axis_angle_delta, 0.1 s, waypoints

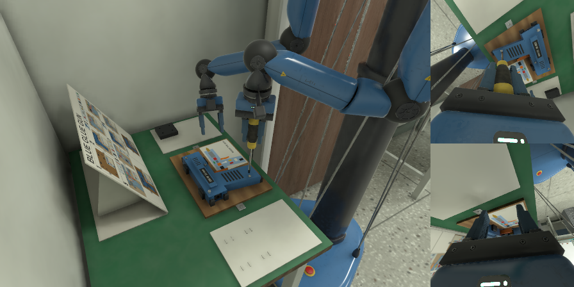R 366 -247 827, 9 49 -87, -98 18 0, 60. L 348 19 977, 0 0 -100, 82 -57 0, 30. Base. Camera 661 542 1432, -28 -73 -62, -93 37 -1

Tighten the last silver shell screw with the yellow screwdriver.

right position: 0.0 0.0 0.0; rotation: -0.34 0.46 -0.82 0.7
left position: 1.6 0.1 0.1; rotation: -0.01 0.01 1.00 38.4; gripper: 0.0
base: 0.1 0.0 0.0
